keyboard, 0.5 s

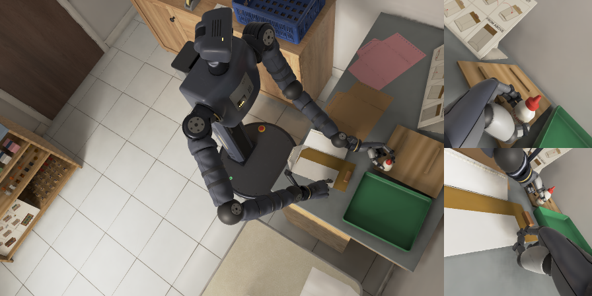R 24 1650 419, 9 100 4, 93 -9 35, 0, tips 33 78 94, 29 110 122, 6 40 64, -10 38 59, -22 38 55. L 315 1608 508, 48 34 -81, -86 -1 -51, 33, tips 15 -21 124, 23 -69 126, 7 -69 125, -9 -41 60, -21 -40 55. Base. Camera 2454, -23 90 37, 97 25 0

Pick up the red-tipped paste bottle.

L> a8 r32 w7 i7 e3 l3 x15 ring 0 -1 -2 little 0 -1 -2
